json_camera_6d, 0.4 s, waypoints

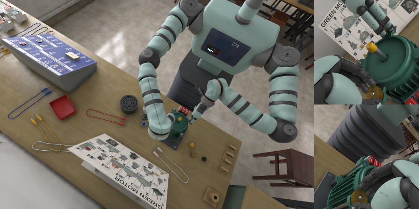R 43 91 734, -15 43 89, 71 -58 40, 17, tips 13 25 104, 20 55 105, 5 54 105. L 175 69 766, -15 44 89, 51 -73 45, 17, tips 13 -24 104, 20 -54 105, 6 -54 104. Base. Camera 1659, 15 -43 -89
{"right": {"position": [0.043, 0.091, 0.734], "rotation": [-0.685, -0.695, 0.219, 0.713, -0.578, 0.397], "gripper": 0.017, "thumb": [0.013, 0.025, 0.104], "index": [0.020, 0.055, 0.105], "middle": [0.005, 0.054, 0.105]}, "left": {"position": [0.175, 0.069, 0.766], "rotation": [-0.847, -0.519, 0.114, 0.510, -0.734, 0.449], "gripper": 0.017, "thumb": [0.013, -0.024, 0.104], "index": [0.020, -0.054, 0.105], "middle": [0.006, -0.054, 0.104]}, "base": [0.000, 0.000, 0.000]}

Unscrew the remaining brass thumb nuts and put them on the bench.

{"right": {"position": [0.043, 0.091, 0.734], "rotation": [-0.536, -0.791, 0.293, 0.830, -0.431, 0.353], "gripper": 0.018, "thumb": [0.013, 0.023, 0.104], "index": [0.020, 0.056, 0.105], "middle": [0.005, 0.055, 0.105]}, "left": {"position": [0.175, 0.071, 0.766], "rotation": [-0.734, -0.650, 0.197, 0.664, -0.625, 0.410], "gripper": 0.018, "thumb": [0.013, -0.023, 0.104], "index": [0.020, -0.055, 0.105], "middle": [0.006, -0.055, 0.105]}, "base": [0.000, 0.000, 0.000]}
